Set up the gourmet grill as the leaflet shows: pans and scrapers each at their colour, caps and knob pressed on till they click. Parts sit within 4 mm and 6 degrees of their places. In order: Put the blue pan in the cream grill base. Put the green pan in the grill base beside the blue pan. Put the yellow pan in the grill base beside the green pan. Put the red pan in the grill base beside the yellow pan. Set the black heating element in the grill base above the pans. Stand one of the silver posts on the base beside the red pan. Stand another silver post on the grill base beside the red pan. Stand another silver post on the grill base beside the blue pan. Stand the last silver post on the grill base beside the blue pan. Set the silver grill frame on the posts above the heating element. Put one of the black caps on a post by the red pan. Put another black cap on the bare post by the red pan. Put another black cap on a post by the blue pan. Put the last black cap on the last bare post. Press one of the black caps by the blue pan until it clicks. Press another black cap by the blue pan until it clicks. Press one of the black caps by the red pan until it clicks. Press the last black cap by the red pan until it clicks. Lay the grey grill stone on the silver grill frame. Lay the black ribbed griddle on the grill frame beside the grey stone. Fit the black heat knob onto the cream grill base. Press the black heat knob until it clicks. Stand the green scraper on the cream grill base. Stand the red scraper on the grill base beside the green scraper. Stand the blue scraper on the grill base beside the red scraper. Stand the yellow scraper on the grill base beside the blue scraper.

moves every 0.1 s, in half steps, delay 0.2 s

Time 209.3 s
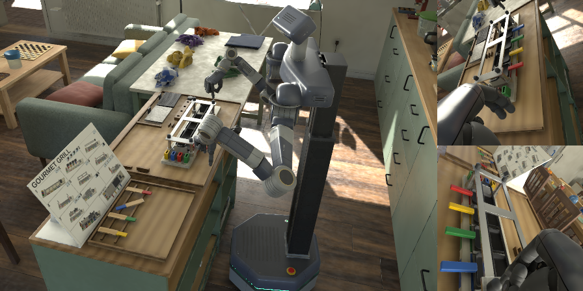C534 R495740722491598485431483429000t523546582i517549625m506543576r490540567l477538563e573740733 L494720562501600500520500402066t515494625i524412626m506413625r490460566l479461559e556709513

R503522500497500500500m500500499
R504520498e509506491
R504526501
R503530502
R499532504
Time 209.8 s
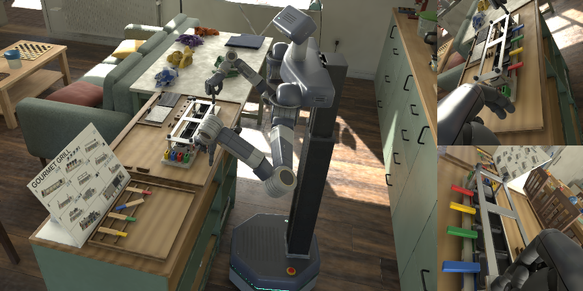C534 R495742722490598483431481430000t521544580i517547624m506544574r490540567l478538560e574741731 L494720562500600500520500402066t515494625i524412626m506413625r490460566l479461559e556709513

R498532506i500502501
R497534508
R496534509i499503501
R500534507
R501534506i499504501
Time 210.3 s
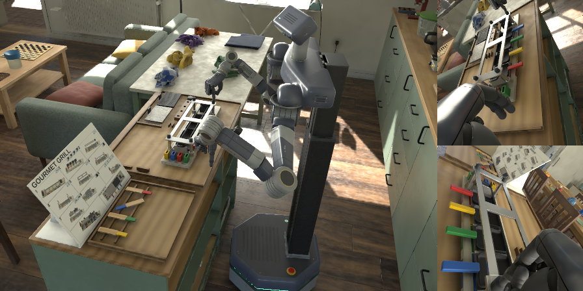C534 R495742722490598482432480430000t521544580i518546624m506544574r490540567l478538560e574741732 L494720561500600500520500402066t515494625i524412626m506413625r490460566l479461559e556709513

R501536506504500495500
R500536503i499504501
hold
R502536504
hold
